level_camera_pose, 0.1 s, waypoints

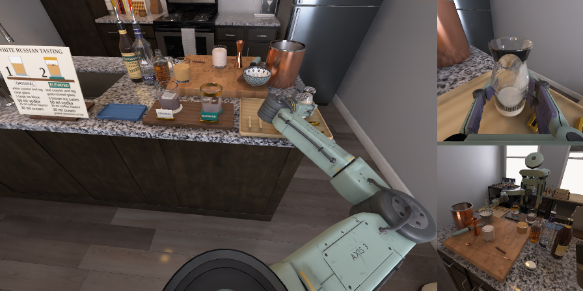R 340 382 604, 72 34 60, 64 0 -77, 54. Base. Head 5 45. Camera 430, 0 71 71, 100 0 0
R585596401572534560564500423054 B500500500 E500500

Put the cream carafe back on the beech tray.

R585596401572534560564500423044 E503497
